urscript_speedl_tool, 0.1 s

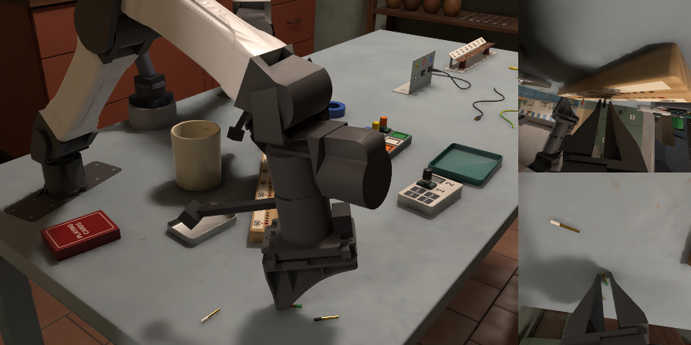R 26 427 502, 18 98 -1, 11 -1 99, 16. L 37 406 804, 35 62 -70, 89 1 46, 13. Camera 441, 0 46 89, 100 0 0

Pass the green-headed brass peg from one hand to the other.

speedl(in_tool([-0.004, -0.012, 0.001, 0.07, -0.03, 0.00]), a=5) # right
rq_move(255) # right
speedl(in_tool([0.000, 0.000, 0.000, 0.00, 0.00, 0.00]), a=5) # left
rq_move(214) # left
